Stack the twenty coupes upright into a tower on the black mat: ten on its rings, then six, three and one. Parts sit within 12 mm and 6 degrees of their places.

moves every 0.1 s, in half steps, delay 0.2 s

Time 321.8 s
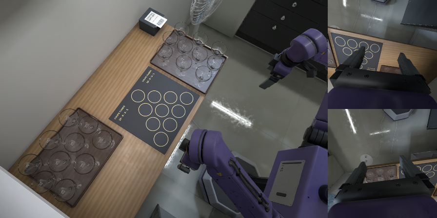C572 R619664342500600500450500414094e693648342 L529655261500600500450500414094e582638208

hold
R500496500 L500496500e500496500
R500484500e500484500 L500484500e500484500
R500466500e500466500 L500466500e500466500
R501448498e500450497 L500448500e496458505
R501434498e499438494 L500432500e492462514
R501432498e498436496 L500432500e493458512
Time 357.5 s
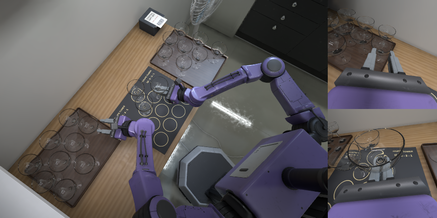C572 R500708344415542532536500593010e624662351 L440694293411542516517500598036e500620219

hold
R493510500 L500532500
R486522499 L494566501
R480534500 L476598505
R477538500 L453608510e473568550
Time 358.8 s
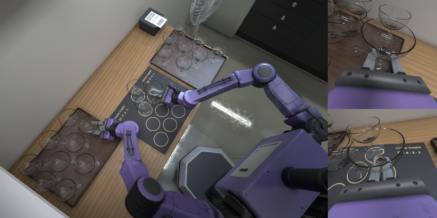C572 R494718344415542533536499593010e618669348 L422718296411542516517500598036e493638229

hold
R500500500498500499526 L498500499500500500464
hold
R500500500
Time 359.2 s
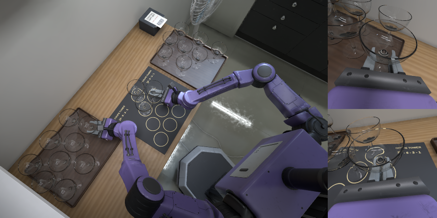C572 R494718344415542533536500593010e618669348 L420718297411542516517500598036e493639230

hold
R503500500 L502498501
R510498497 L504492501
R520494493 L510482500
R538486486 L525470496
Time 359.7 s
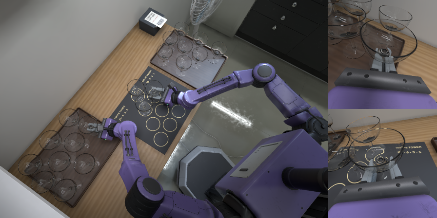C572 R495718344416543532536500593036e618669348 L420718297411542516517500598009e493639230

R557478480 L545462494500498500500
R581470478500502500500 L570458490500496500500
R599464482502506501500 L592460491500494500500
R614468505500514500500 L609466492500492500500
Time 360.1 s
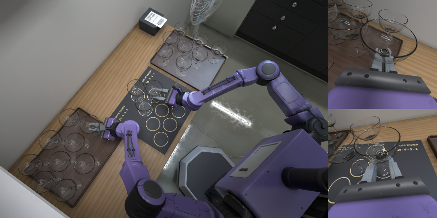C572 R501715342416543532536500593036e622667350 L425714296411542516517500599009e494636228

R620470530500522500500 L618472493500490500500
R621476556500528500500 L621478496499490502500e540454530
R617480570500532500500 L622484497499488502500e543458540
R614480581500534500500 L623488500500488500500e545464544
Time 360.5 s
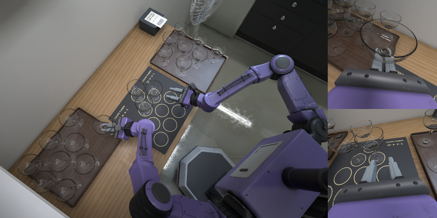C572 R520710343418542539543500590036e635663355 L442708294410542512513500599010e498627228

R611478586500538500500 L623490502500490500500
R610474590500538500500 L625494506500492500500
R607472590500540500500 L626494509500492500500
R606466592500540500500 L625496514
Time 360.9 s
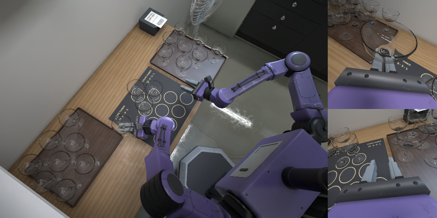C572 R539707356427542554560500580036e651659357 L463706294410542507507499600010e505621234

R603464592500540500500 L624498518498494499500
R597460588500536500500 L617502520
R584456581501532498500 L606502522
R565458566501524498500 L588506523
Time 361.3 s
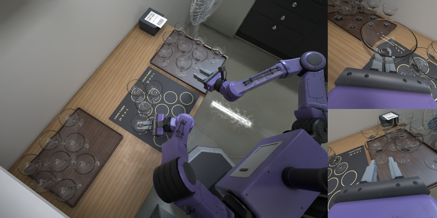C572 R556701370440542568576501565036e665657356 L483705296409542504504500600010e512619242

R546462552501518498500 L566508522
R524476535500512500500 L539512514
R509490522 L517510508
R499498512 L505508504
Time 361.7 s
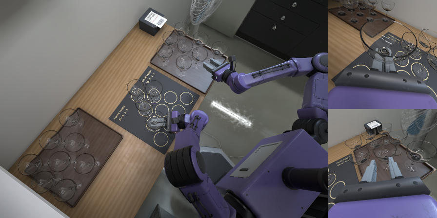C572 R567695381450542576584500555036e675655353 L497706300409542503503500600010e519619250

hold
hold
L500500500
hold
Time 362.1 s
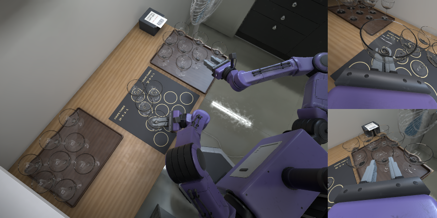C572 R567694383452542577585500553036e675654353 L498708301410542503503500600010e520621252

hold
R500532500 L493510502
R498566506e488526506 L488522506
R489598522e470538510 L483534510
R476608539e460542513 L480538513
R462594557 L482536511
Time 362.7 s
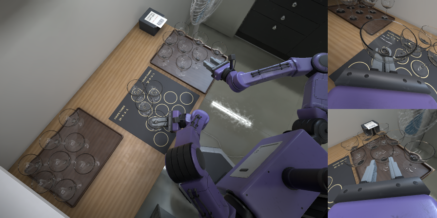C572 R567698383452542577585500553036e674656353 L497709301410542503503500600010e519622253

R458574566 L483532510
R460546563 L488524506
R466530552 L492516504
R476516539 L494508501
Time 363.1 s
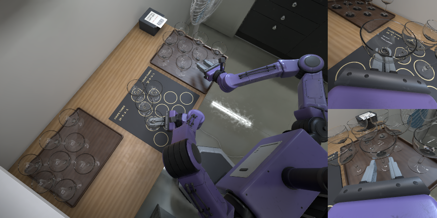C572 R562714392452542577585500553036e667662356 L494715303409542503503500600010e518626256

R484506525 L497504500
R490502513
hold
hold
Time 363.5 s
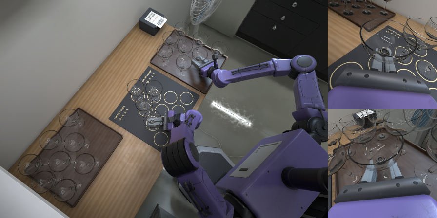C572 R557718399452542577585500553036e662664356 L493718304410542503503500600010e518628256

R500498500500500500464 L500500500500500500527
hold
hold
hold
